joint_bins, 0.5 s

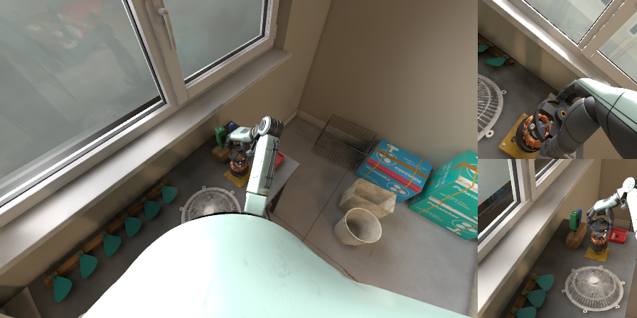R joints 21 21 96 33 -96 -53, 629 -84 205, 0 1 -100, 75 66 1, 93, tips 19 1 149, 31 113 150, 8 113 150, -14 51 68. Torso joints 766. Base. Head -8 56. Camera 101 -11 935, 56 -7 -83, -13 -99 0

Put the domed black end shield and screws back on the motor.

128 125 120 128 136 122 172 128 128 128 128 128 128 128 128 128 128 128 128 128 128 128 128 128 128
